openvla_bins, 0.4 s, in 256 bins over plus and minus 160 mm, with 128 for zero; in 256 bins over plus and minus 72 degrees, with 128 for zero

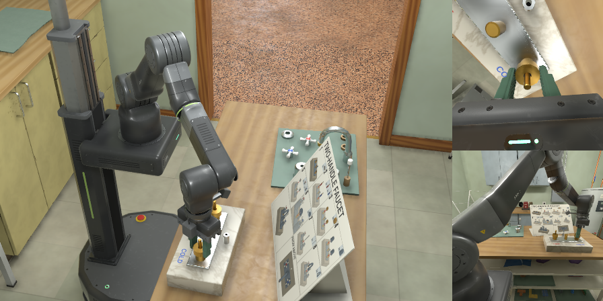R -68 256 1438, 0 79 61, 74 41 -53, 37. Base. Camera 1171, 0 -79 -61

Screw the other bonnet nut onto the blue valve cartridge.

128 128 128 128 198 182 0 128 128 128
